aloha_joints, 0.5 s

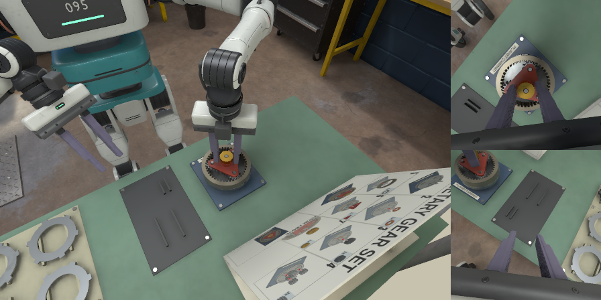R joints 60 30 -54 126 -125 100 44, 448 -56 119, 43 27 -86, 54 -84 0, 40. L joints 89 36 -84 81 -92 95 -166, 539 210 83, 0 0 -100, 51 86 0, 39. Torso joints 358. Camera 863 72 591, -55 23 -81, 41 91 -2
[1.554, 0.625, -1.472, 1.409, -1.599, 1.658, -2.898, 0.30, 1.054, 0.523, -0.935, 2.202, -2.175, 1.751, 0.767, 0.32, 0.358]

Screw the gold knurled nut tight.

[1.550, 0.625, -1.466, 1.408, -1.602, 1.661, -2.505, 0.32, 1.054, 0.523, -0.935, 2.202, -2.175, 1.751, 0.767, 0.32, 0.358]
